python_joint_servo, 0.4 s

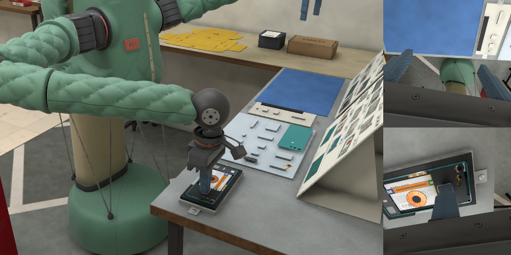R joints 100 62 -102 98 -86 86 26, 786 -447 33, 0 0 -100, 17 -99 0, 0. L joints 119 56 -95 106 -69 104 -128, 694 315 317, 0 0 -100, 0 -100 0, 110. Torso joints 490. Camera 1212 -1102 600, -52 72 -46, 80 60 3
right.servo_j([1.742, 1.088, -1.781, 1.717, -1.507, 1.501, 0.449])
right.gripper.move(0.000)
left.servo_j([2.078, 0.985, -1.652, 1.858, -1.206, 1.813, -2.235])
left.gripper.move(0.110)
torso.move(0.490)

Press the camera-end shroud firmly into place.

right.servo_j([1.746, 1.098, -1.774, 1.771, -1.509, 1.508, 0.494])
